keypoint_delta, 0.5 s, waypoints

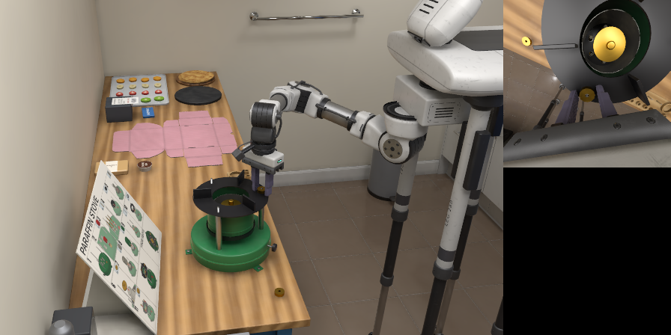R 40 790 1314, 0 100 0, -77 0 63, 34. Base. Camera 1768, 1 48 88, 100 -1 0

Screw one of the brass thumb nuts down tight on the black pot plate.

R500499500473501520527501479 B500500500
